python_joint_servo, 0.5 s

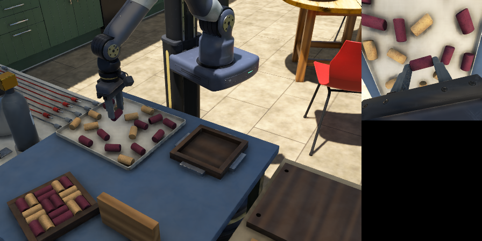R joints 85 49 76 0 55 -113, 106 -513 76, 0 -1 -100, 48 -88 0, 47. Torso joints 540. Base. Camera 1018 -954 692, -65 51 -56, 63 77 -3
arm.servo_j([1.478, 0.853, 1.328, -0.005, 0.954, -1.977])
arm.gripper.move(0.047)
torso.move(0.540)
base.move(0.000, 0.000, 0.000)

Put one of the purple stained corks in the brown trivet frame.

arm.servo_j([1.257, 0.755, 1.450, -0.001, 0.938, -1.668])
arm.gripper.move(0.042)
